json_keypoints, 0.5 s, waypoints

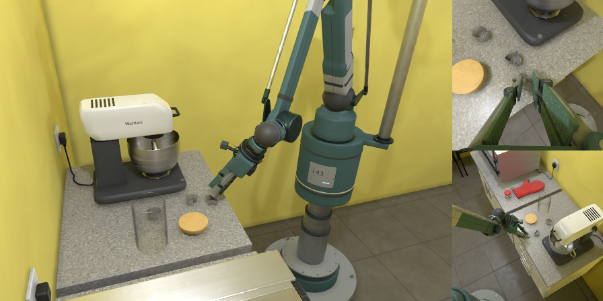R 637 -295 920, 9 -55 -83, -99 -16 0, 24. Camera 1607 200 1680, -79 -38 -48, -44 90 3
{"arm": {"points": [625.6, -228.2, 1019.7, 658.4, -291.1, 920.4, 614.6, -298.2, 920.3]}}

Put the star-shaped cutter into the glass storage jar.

{"arm": {"points": [624.5, -229.3, 1006.8, 656.9, -292.1, 907.4, 613.1, -299.1, 907.4]}}
